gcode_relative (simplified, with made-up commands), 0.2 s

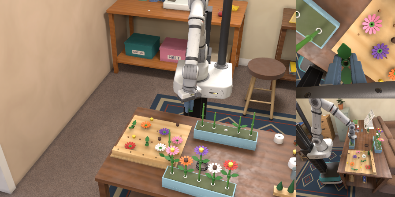R 490 -8 172, 0 0 -100, 58 -81 0, 14. Base. Camera 1943 80 1279, -80 -16 -58, -18 98 -3

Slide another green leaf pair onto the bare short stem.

G91 G1 X13.9 Y18.0 Z12.8 A0.3 B0.3 C7.0 S9.6
